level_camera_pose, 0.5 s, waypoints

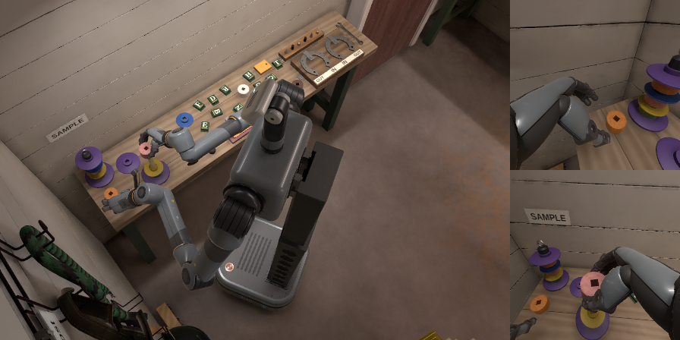R -355 1468 794, -49 83 -25, -44 0 90, 48, tips 17 13 124, 26 77 124, 6 79 124, -14 43 57. L -472 1575 635, -33 82 47, 82 0 57, 68, tips 17 -4 124, 27 -89 125, 6 -89 125, -13 -40 67. Base. Camera 1685, 4 90 44, 100 -4 0
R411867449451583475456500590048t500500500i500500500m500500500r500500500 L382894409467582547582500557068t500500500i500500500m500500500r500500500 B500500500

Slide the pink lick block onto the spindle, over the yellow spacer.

R411883448450583475456500590033t502522497i499489498m500489497 L382894409467582547582500557069t500501500
